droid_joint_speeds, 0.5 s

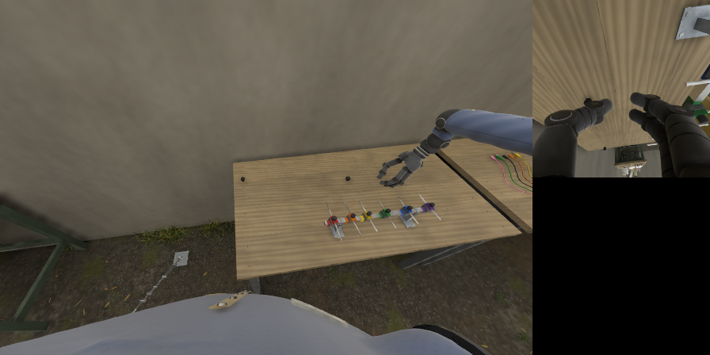R joints 91 51 -117 66 -68 41 -80, 800 -500 120, -18 47 -86, -98 -15 13, 28, tips 0 -26 176, 15 24 178, -15 24 178. Torso joints 858. Base. Camera 134 2 830, 63 10 -77, 16 -99 -1

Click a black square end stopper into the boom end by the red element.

[-0.15, -0.56, -0.45, -0.74, 0.20, 1.06, 0.11, 0.82, 0.000, 0.000, 0.000, 0.000, 0.000, 0.000, 0.000, 0.000, 0.000, -0.002, 0.000, 0.000, 0.000]
